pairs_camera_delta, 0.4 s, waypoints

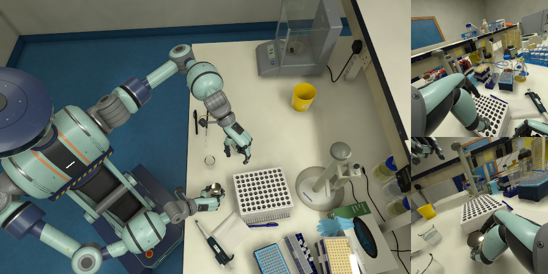R 44 217 1197, 32 -38 87, 94 27 -23, 18, tips 16 24 124, 17 70 125, 6 45 62, -10 43 56. L 111 74 1025, -1 75 66, -85 -36 39, 32, tips 15 -14 124, 15 -80 125, 6 -44 74, -10 -40 66. Camera 2094, -7 -48 -88

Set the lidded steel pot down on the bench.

R: position x=+0 y=+8 z=+14 rotation rx=-0.1 ry=+0.1 rz=+0.1 grip=-15 thumb thumb_x=+2 thumb_y=+26 thumb_z=-8 index index_x=+3 index_y=-26 index_z=-9 middle middle_x=+0 middle_y=+0 middle_z=+0 ring ring_x=+0 ring_y=+0 ring_z=+0 | L: position x=+0 y=+0 z=+1 rotation rx=+0.1 ry=+0.0 rz=+0.0 grip=+1 thumb thumb_x=+0 thumb_y=+0 thumb_z=+0 index index_x=+0 index_y=+0 index_z=+0 middle middle_x=+0 middle_y=+0 middle_z=+0 ring ring_x=+0 ring_y=+0 ring_z=+0
